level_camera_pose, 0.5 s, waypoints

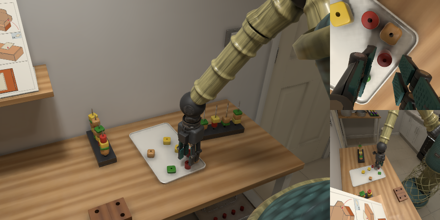R 95 747 815, 0 100 1, 73 1 -68, 38. Base. Camera 814, 0 55 83, 100 -1 0
R524687454500600501573501432038 B500500500

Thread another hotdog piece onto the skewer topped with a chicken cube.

R524690454499600501573501432032
